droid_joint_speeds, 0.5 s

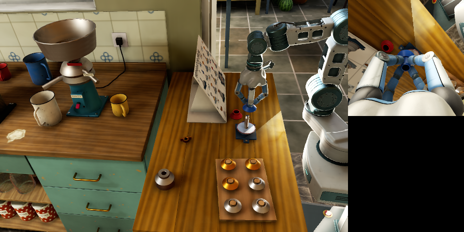R joints 66 -71 -10 118 1 71 -86, 402 -131 1003, 0 -1 -100, 0 100 -1, 20, tips 0 -20 156, 19 0 156, 0 19 156, -20 0 156. Torso joints 546. Base. Camera 441 922 1769, 21 -75 -63, -97 -22 -7

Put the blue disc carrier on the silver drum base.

[-0.12, -0.06, 0.00, 0.02, 0.00, -0.02, 0.18, 0.97, 0.000, 0.000, 0.000, 0.000, 0.000, 0.000, 0.000, 0.000, 0.000, 0.000, 0.000, 0.000, 0.000, 0.000, 0.000, 0.000]
